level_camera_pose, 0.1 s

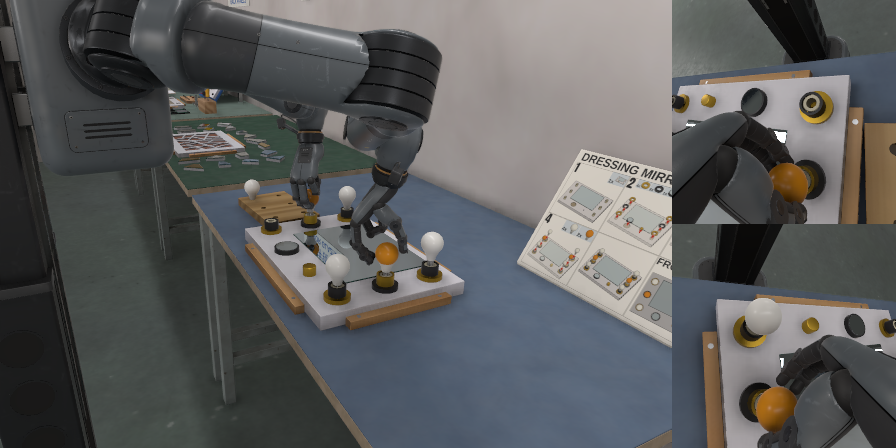R 98 401 894, 41 91 -6, -86 41 31, 53, tips 17 12 124, 27 81 125, 6 82 124, -13 40 66. L -62 401 1221, 21 91 36, 28 -41 87, 36, tips 17 -18 124, 26 -71 125, 6 -70 125, -13 -42 57. Base. Camera 507, 0 36 93, 100 -1 0
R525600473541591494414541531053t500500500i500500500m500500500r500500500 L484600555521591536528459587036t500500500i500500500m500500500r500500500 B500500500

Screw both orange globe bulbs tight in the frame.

R524600473540591511409541490053 L484601555535591523565459565021t502478496i499509498m500509497r500501500
